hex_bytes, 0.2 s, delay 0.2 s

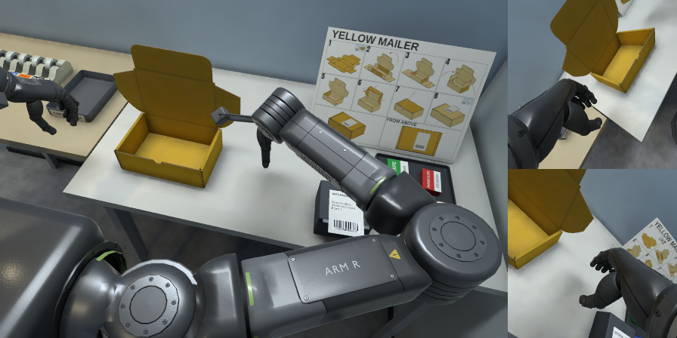R 46 567 529, 1 100 1, 6 -1 100, 66, tips 15 6 124, 21 87 126, 4 87 125, -13 88 122, -28 90 109. L -429 554 580, 1 100 0, -70 0 -72, 31, tips 14 -24 124, 21 -69 125, 4 -69 125, -12 -70 122, -28 -73 109. Base. Camera 712, 2 77 64, 100 -3 0

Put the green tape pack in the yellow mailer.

7B182882E80B8158004F98008008008008008008008008008008008008008008008247AC8077EA7F7800ADD8008008008008008008008008008008008008008008008707427F2
